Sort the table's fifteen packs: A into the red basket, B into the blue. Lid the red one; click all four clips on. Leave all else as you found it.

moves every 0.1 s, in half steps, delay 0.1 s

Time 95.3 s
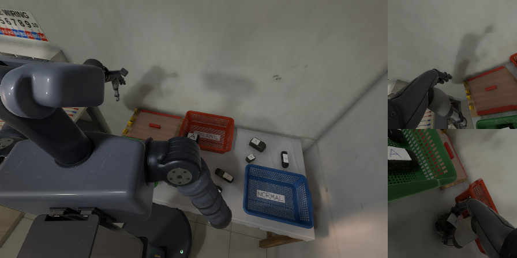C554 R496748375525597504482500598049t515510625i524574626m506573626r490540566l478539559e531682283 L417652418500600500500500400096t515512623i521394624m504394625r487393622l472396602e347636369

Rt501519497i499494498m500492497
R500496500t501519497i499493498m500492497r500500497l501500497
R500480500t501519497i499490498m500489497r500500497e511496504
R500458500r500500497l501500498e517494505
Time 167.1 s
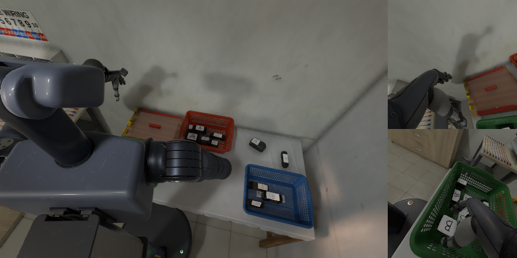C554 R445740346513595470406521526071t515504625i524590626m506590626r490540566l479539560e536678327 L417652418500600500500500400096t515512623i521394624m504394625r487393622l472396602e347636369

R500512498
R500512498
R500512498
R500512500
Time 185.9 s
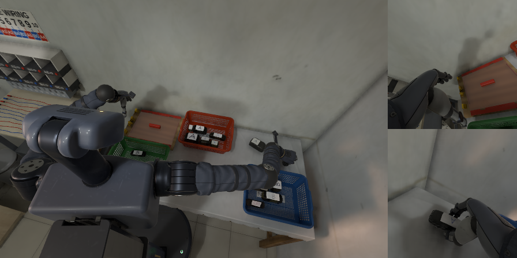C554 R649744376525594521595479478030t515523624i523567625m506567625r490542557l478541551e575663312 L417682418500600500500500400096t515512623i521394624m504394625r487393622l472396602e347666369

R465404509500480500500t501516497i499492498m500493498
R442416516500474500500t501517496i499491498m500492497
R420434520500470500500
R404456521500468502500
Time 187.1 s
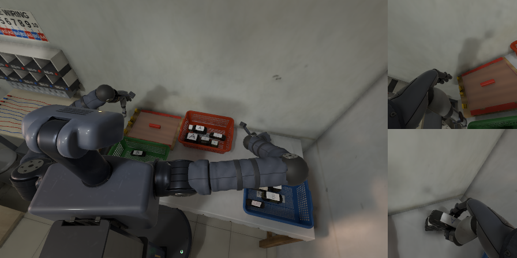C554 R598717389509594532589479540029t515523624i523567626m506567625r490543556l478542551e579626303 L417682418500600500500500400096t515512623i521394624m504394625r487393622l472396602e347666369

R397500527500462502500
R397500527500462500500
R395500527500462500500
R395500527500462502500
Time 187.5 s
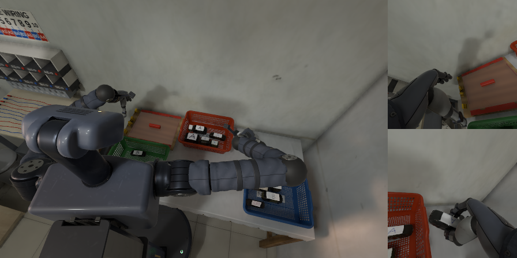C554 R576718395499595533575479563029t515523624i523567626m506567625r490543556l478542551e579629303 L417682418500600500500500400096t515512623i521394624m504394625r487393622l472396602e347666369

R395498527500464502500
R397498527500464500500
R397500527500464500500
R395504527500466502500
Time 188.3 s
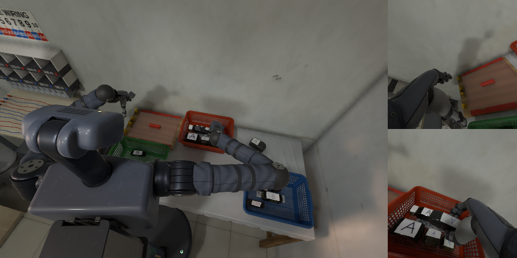C554 R531720406483595527534480592029t515523624i523567626m506567625r490543556l478542551e578654309 L417682418500600500500500400096t515512623i521394624m504394625r487393622l472396602e347666369

R455564511500482500500
R479562506500490502500
R492554502
R498542498500500500500
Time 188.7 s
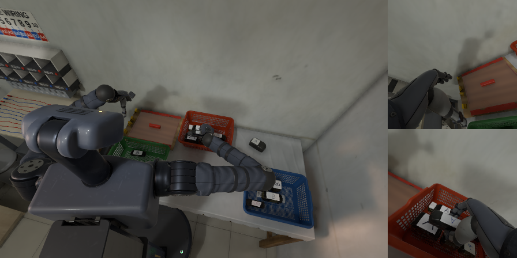C554 R519732409479594525521479596029t515523624i523567626m506567625r490543556l478542551e573669313 L417682418500600500500500400096t515512623i521394624m504394625r487393622l472396602e347666369

R500528498
R500514498t502511497i500494498m500495498
hold
Rt502511498
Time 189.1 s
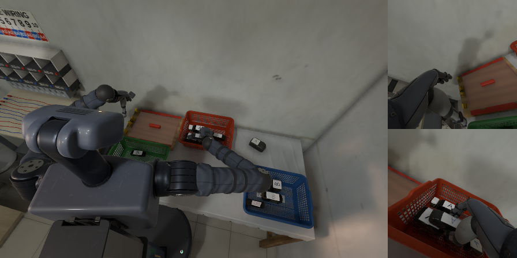C554 R519739409479594525521479596029t515523624i523567625m507567625r490543556l478542551e572673312 L417682418500600500500500400096t515512623i521394624m504394625r487393622l472396602e347666369

Rt501512498
Rt500509499i499496499m499496499
R500502502t500503500i500499500m500499500
Rt500499500i500501500m500501500
Rt500498500i500502500m500502500
Rt500497500i500503500m500503500
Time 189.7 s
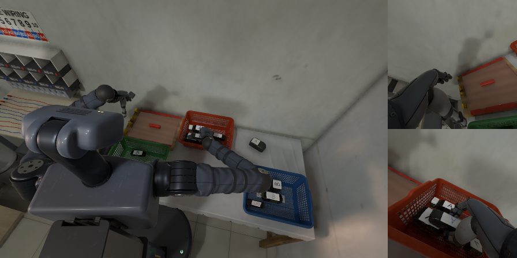C554 R519739409479594525521479596032t516521624i524568625m507568625r490543556l478542551e571673313 L417682418500600500500500400096t515512623i521394624m504394625r487393622l472396602e347666369

R500502500t500496500i500504500m500504500
R500496500t500489500i500513500m500514500r500500503l500500503
R500478498t500481500i500521500m500521500r500499504l500499503
R502456500t499479500i500523500m500523500r500498507l501498506
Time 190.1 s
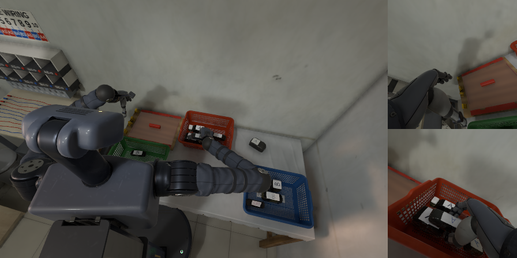C554 R519739409479595525521479596043t516516624i524574625m507574625r490543557l478541552e571673313 L417682418500600500500500400096t515512623i521394624m504394625r487393622l472396602e347666369

R512440500498502500500t499487500r500499504l500499503
R528432498498506500500r500501503l500500503
R558440497496510501500t500499500r500500502l500500502
R584456491494510501500
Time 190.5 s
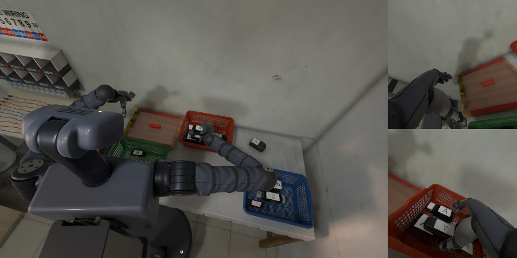C554 R522727409480595525523480595085t515497625i524597625m507597625r490541563l478540557e575665312 L417682418500600500500500400096t515512623i521394624m504394625r487393622l472396602e347666369

R600474492495512503500r500500502
R606490491495514503500r500500502l500500501
R606498491494516501500r500499501
R606500491492516502500r500499501
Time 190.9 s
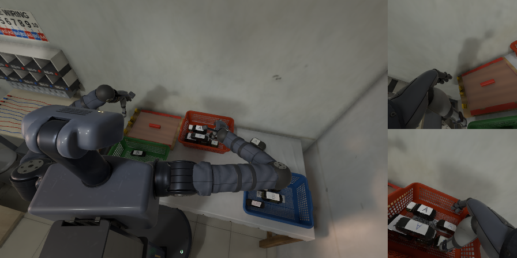C554 R542721407480595523532484593086t515496625i524597625m507597625r490541565l478540559e579647307 L417682418500600500500500400096t515512623i521394624m504394625r487393622l472396602e347666369

R606500491493516504500l501499501
R608500491493516504500
R608500491495516503500
R609498493495516503500
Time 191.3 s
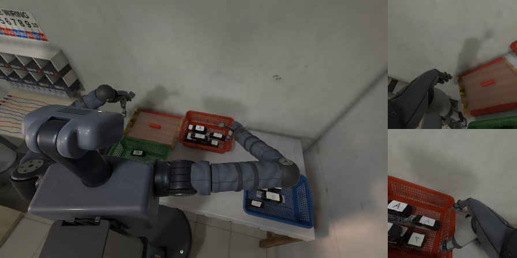C554 R565721405481596520543490590086t515496625i524597625m507597625r490540566l479539560e580637305 L417682418500600500500500400096t515512623i521394624m504394625r487393622l472396602e347666369

R609500493492516502500
R607500493494516501500
R604506491495514503500
R604512491495514503500
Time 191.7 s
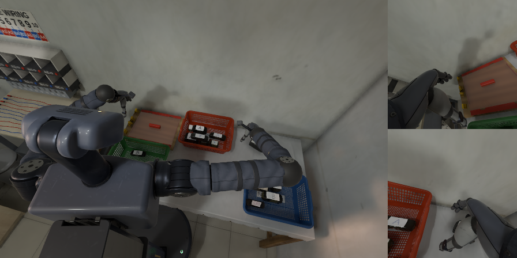C554 R589721403481596518554495584086t515496625i524597625m507597625r490540566l479539560e580635305 L417682418500600500500500400096t515512623i521394624m504394625r487393622l472396602e347666369

R592526492496512503500
R576540493496510503500
R552548496
R530550498498504500500
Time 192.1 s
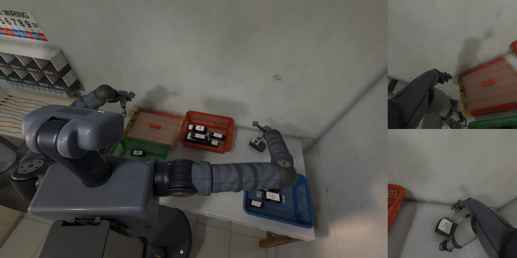C554 R608727401479596517561499579086t515496625i524597625m507597625r490540566l479539560e579645306 L417682418500600500500500400096t515512623i521394624m504394625r487393622l472396602e347666369

R514542499e494540513
R506532499
R502516500
hold
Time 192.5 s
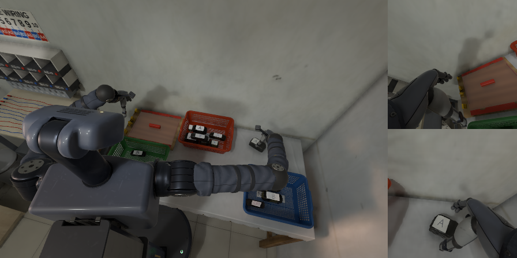C554 R613736401479596516562500578086t515496625i524597625m507597625r490540566l479539560e578654308 L417682418500600500500500400096t515512623i521394624m504394625r487393622l472396602e347666369

hold
hold
hold
R502518502t500504500i500495500m500495500
R505536503
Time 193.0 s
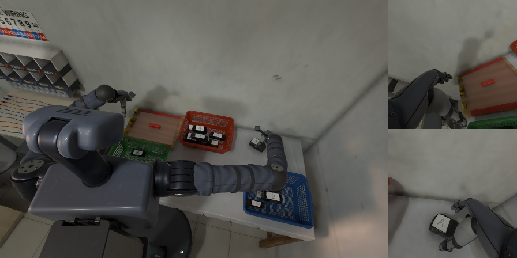C554 R613737401479596516562500578086t515496625i524597625m507597625r490540566l479539560e578655309 L417682418500600500500500400096t515512623i521394624m504394625r487393622l472396602e347666369

R503546505t500504500i500495500m500495500
R503544504t500504500i500495500m500495500
R500536502t500504500i500495500m500495500
R500524500t500504500i500495500m500495500
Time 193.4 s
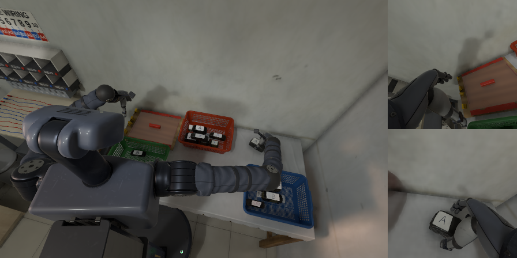C554 R613745402479596516562500578075t515501625i524591625m507591625r490540566l479539560e575664311 L417682418500600500500500400096t515512623i521394624m504394625r487393622l472396602e347666369

R500512500t500503500i500495500m500495500
R498504500t500504500i500495500m500495500
Ri500495500m500495500
Rt500504500i500495500m500495500
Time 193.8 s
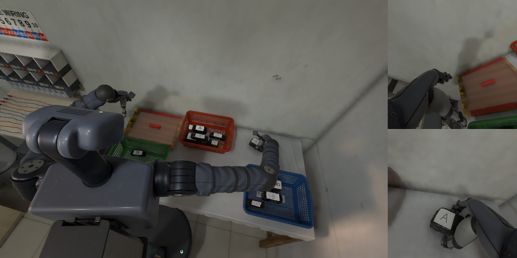C554 R613749402479596516562500578064t515506625i524584625m506584625r490540566l479539560e574667312 L417682418500600500500500400096t515512623i521394624m504394625r487393622l472396602e347666369

Rt500504500i500501500m500495500
Rt500504500i500502500m500495500
Rt500504500m500495500
Rt500500499i500499500m500499500
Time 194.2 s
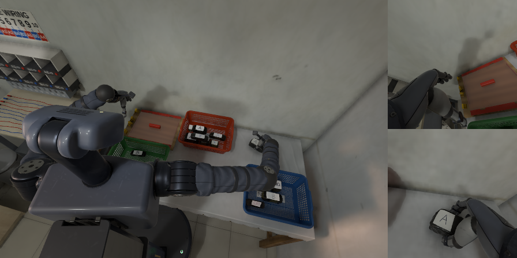C554 R613749402479597516562500578056t515510625i524583625m506579626r490540566l479539560e574667312 L417682418500600500500500400096t515512623i521394624m504394625r487393622l472396602e347666369

Rt500507500i499496500m500497499r500500499l500500499
Rt501513499i499492500m500494498r500500497l500500497
Rt501518499i499491500m500492498l501500497
Ri500493499m500491498r500500497
Rt501518498i500491499m499489498r500500497l501501497
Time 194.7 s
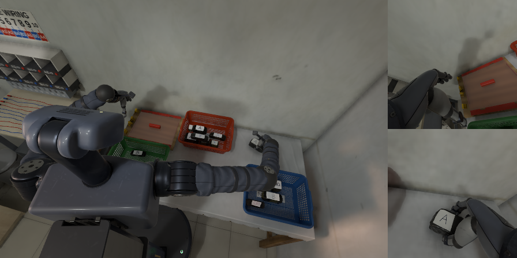C554 R613749402479597516562500578052t515512624i523579626m507579625r490540564l479539557e574667312 L417682418500600500500500400096t515512623i521394624m504394625r487393622l472396602e347666369

Rm499488498
R500496500r500500497l500500498
R500478500t500518497i499492499r500500497l500500498
R500456500
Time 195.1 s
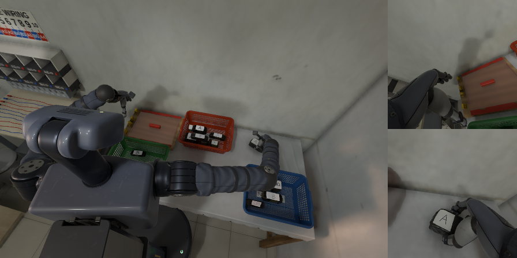C554 R613748402479596516562500578051t516512625i524579625m506578626r490540561l479540555e574666312 L417682418500600500500500400096t515512623i521394624m504394625r487393622l472396602e347666369

R498434500500502500500
R492420500500506500500m500490497r500501498l500501498
R478420500500514500500
R464432503500522500500
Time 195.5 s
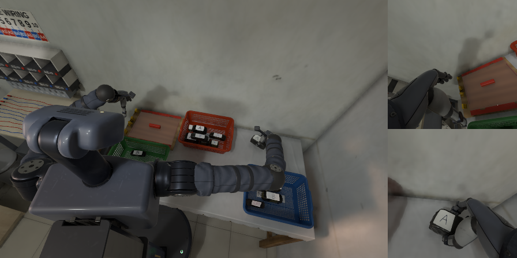C554 R613736402480597517564500577051t515512624i523579625m506578626r491540558l479540553e578655309 L417682418500600500500500400096t515512623i521394624m504394625r487393622l472396602e347666369

R456440505500526500500r499501499l500501499
R444448505500530502500
R430458506500532502500
R420470510500536502500r500502499
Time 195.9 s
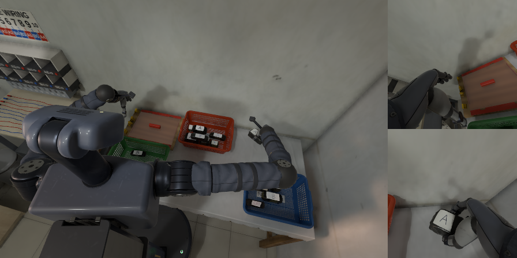C554 R604723403484597520577500564051t515512624i523578625m506578625r490541557l478541551e580641306 L417682418500600500500500400096t515512623i521394624m504394625r487393622l472396602e347666369

R418478510500538500500
R414486511500538500500
R414492511500538500500
R414498509500538502500
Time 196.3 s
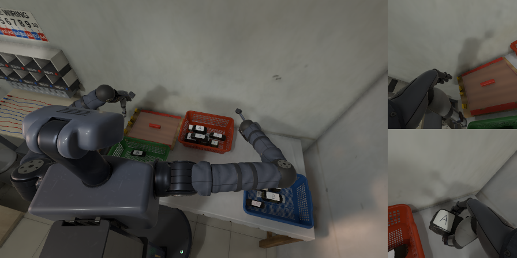C554 R587718405490597524591499541051t515512624i523578625m506578625r490543556l478541551e579645307 L417682418500600500501500400096t515512623i521394624m504394625r487393622l472396602e347666369

R412500509500538502500e478584545
R410504510498538500500e467590560
R409508512498538500500
R407522512498538502500
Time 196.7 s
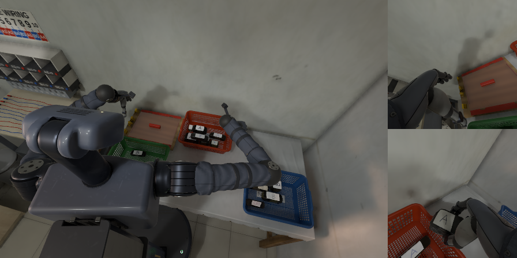C554 R569717407497596526599499514051t515512624i523578625m506578625r490543556l478541551e575662316 L417682418500600500500500400096t515512623i521394624m504394625r487393622l472396602e347666369

R409536512500538502500
R422552509500534500500
R444564505498528500500
R468564502498518500500
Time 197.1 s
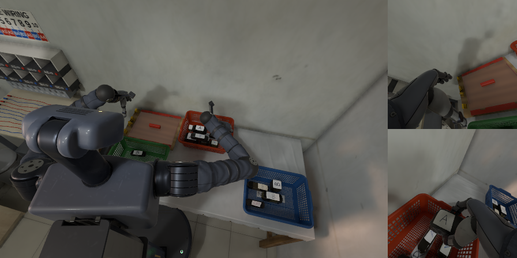C554 R550724409504596527599500486051t515512624i523578625m506578625r490543556l478541551e562680330 L417682418500600500501500400096t515512623i521394624m504394625r487393622l472396602e347666369

R488558500e479522506
R498546498e492510500
R500532498
R498516498
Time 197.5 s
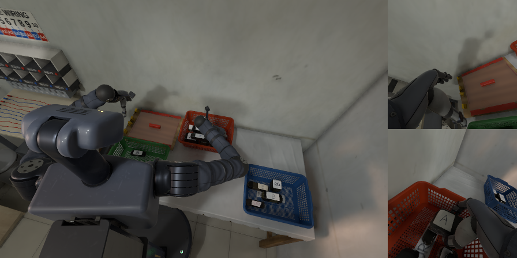C554 R546737410506597525598499478051t515512624i523578625m506578625r490543556l478541551e556687333 L417682418500600500500500400096t515512623i521394624m504394625r487393622l472396602e347666369

hold
R500500500
hold
Rt500516498i500494499m500491498
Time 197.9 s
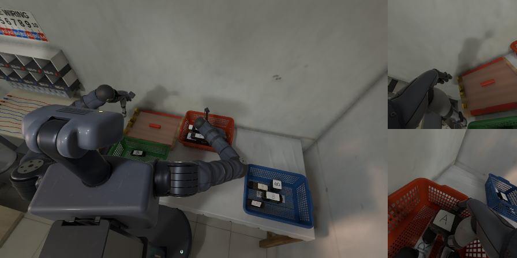C554 R546739410506597525598500478051t515512624i523578625m506578625r490543556l478541551e556687332 L417682418500600500500500400096t515512623i521394624m504394625r487393622l472396602e347666369

R500500500t500507500i500497500m500496500
R500502500t500499500i500501500m500501500
Rt500498500i500502500m500502500
Rt500497500i500503500m500503500
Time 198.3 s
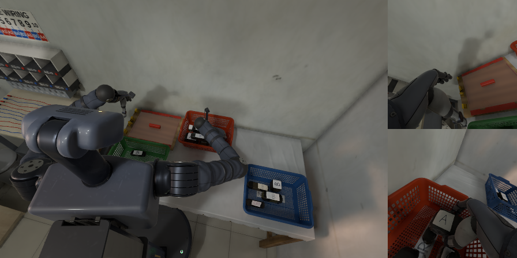C554 R546739410506597525598500478053t515510624i523579625m506578626r490543556l478541551e556688332 L417682418500600500501500400096t515512623i521394624m504394625r487393622l472396602e347666369

Rt500497500i500504500m500504500
Rt500496500i500506500m500507500r500498504l500500502
R500482500t500498500i500505500r500499504l500499503
R498460498r500498507l501498506
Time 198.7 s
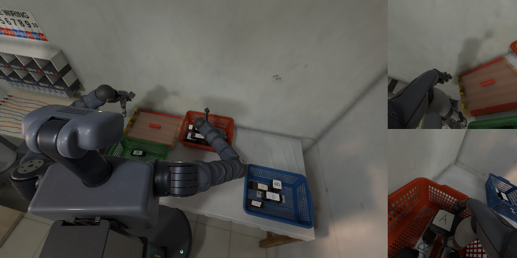C554 R546739410506597525598500478062t515507624i523584625m506583626r490543557l478541551e556688332 L417682418500600500500500400096t515512623i521394624m504394625r487393622l472396602e347666369

R489438496502494500500t500501500l500499503
R474430493502486502500r500500503
R448436486504476501500r500500502l500500502
R418454480505470503500r500500502e506492501
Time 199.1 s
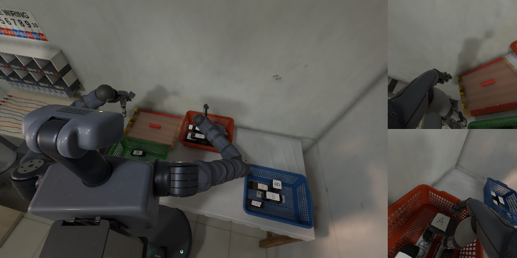C554 R544728409504596527599500483065t515506624i524587625m506587625r490541563l478540556e558685332 L417682418500600500500500400096t515512623i521394624m504394625r487393622l472396602e347666369

R403476474503466504500
R399490475503462505500r500500502l500500502
R401500475505462505500
R405500476505462505500
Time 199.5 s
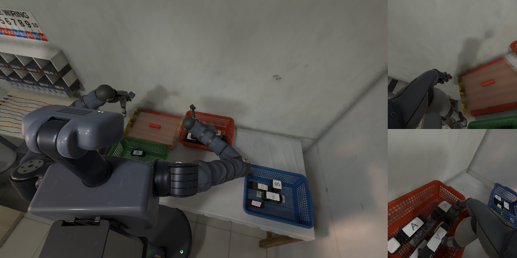C554 R524721404495595530600503508065t515507624i524587625m506587625r490541565l478540558e558685333 L417682418500600500500500400096t515512623i521394624m504394625r487393622l472396602e347666369

R409500475504462507500l501499501e491510504
R413500474504462507500e491508504
R415500474503462505500e489510504
R417502472501462506500e487512505
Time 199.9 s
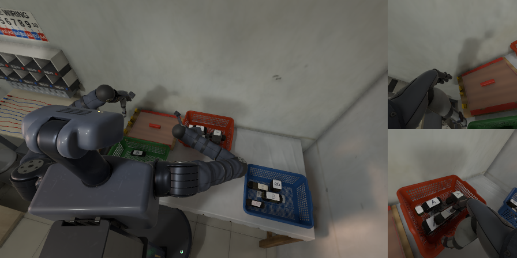C554 R504721399483594530593506536065t515507624i524587625m506587625r490541566l479539560e555688333 L417682418500600500500500400096t515512623i521394624m504394625r487393622l472396602e347666369

R418500469502462508500e488512502
R420500469502462508500e488512502
R422500467502462508500e489512504
R424500464502462508500e487512505
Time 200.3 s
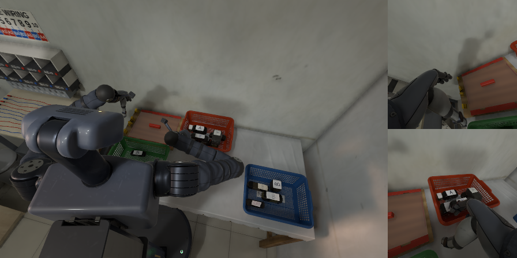C554 R486721392471592524579509560065t515507624i524587625m506587625r490541566l479539560e552691334 L417682418500600500500500400096t515512623i521394624m504394625r487393622l472396602e347666369

R424500464502462508500e485512505
R423500462499462506500e483512505
R422500458499462506500e479512508
R424500456500462508500e480512510
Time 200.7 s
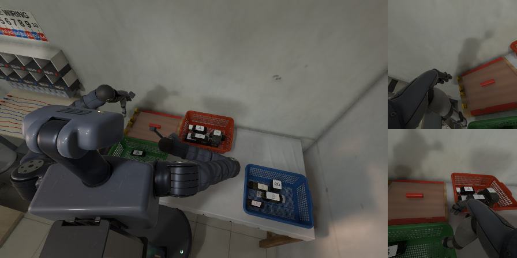C554 R469721384461591515558512580065t515507624i524587625m506587625r490541566l479539560e549694336 L417682418500600500500500400096t515512623i521394624m504394625r487393622l472396602e347666369

R424500456498462509500
R424500454497462507500
R421500451497462507500
R418500447497462507500
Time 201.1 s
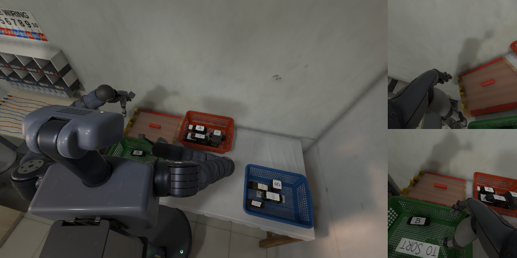C554 R452721374454589502533515593065t515507624i524587625m506587625r490541566l479539560e543697338 L417682418500600500500500400096t515512623i521394624m504394625r487393622l472396602e347666369

R414504446497462507500e453518520
R411508444495464507500e447518523
R418520449495466505500e450518514
R430532455497470505500e460518502
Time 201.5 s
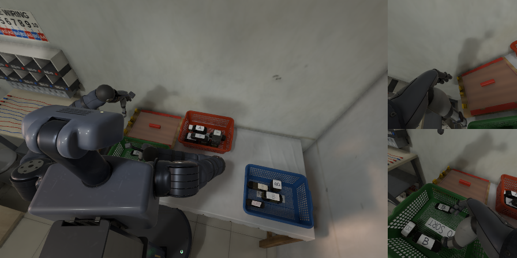C554 R433722362451586486505518598065t515507624i524587625m506587625r490541566l479539560e533701342 L417682418500600500500500400096t515512623i521394624m504394625r487393622l472396602e347666369

R449544467496478503500e476516493
R469552480498486502500e489512488
R485548489e500508488
R495538495e504506487
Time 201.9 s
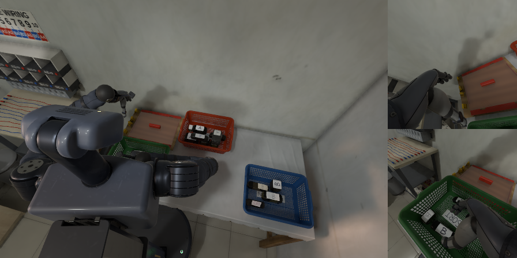C554 R421731354453585476488520597065t515507624i524587625m506587625r490541566l479539560e526705341 L417682418500600500500500400096t515512623i521394624m504394625r487393622l472396602e347666369

R498522500
hold
hold
hold
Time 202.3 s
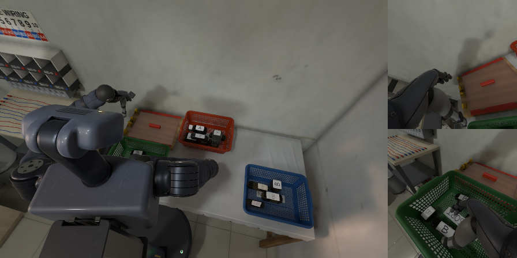C554 R420736354453585476487520597065t515507624i524587625m506587625r490541566l479539560e526706340 L417682418500600500500500400096t515512623i521394624m504394625r487393622l472396602e347666369

hold
R500500498499498496500t500505500i500495500m500495500
R497504496502496489500
R493508497503496483500t500505500i500495500m500495500
R491508498502496481500t500499500i501500500m500499500
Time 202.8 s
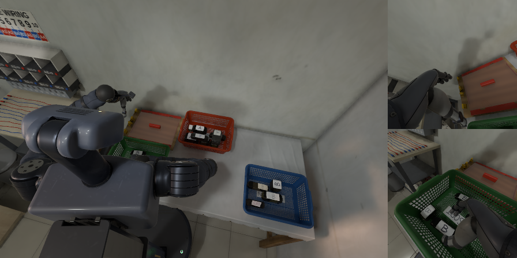C554 R420737353457587476487520597057t515511624i523582625m506582626r490541566l479539560e525706341 L417682418500600500500500400096t515512623i521394624m504394625r487393622l472396602e347666369

R493508497502496481500t500505500i500498500m500497500r500500499l500500499
R495510497503496483500t500503500i500498500l500501500
R495510497502498487500t500505500i499497500m500497499l500500499
R496510499502498487500t501511499i499493500m500493499r500500497l500501498
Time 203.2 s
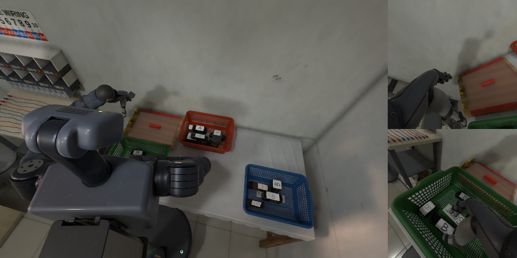C554 R419739353470592476487520597051t515514624i524580625m506579626r490541566l479539559e518706344 L417682418500600500501500400096t515512623i521394624m504394625r487393622l472396602e347666369

R495510497502498487500t500499500i500499500m500501500r500500501l500500501
R495510497502498491500t500497500m500502500l500500501
R497512496501498496500r500500502
R499512496m500501500
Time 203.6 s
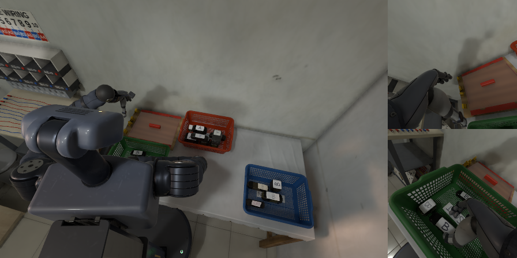C554 R419742352477595477487520597048t515516624i523578626m506579625r490541566l479539560e513707345 L417682418500600500500500400096t515512623i521394624m504394625r487393622l472396602e347666369

R499510496
R499510496
R500512498
R500512498
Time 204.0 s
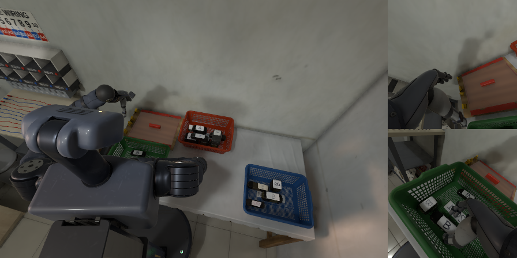C554 R419744352477595477486520597050t515514624i524579626m506579625r490541566l479539560e513708344 L417682418500600500500500400096t515512623i521394624m504394625r487393622l472396602e347666369

R500510498
R499510496e500500502
R497510496
R497510496
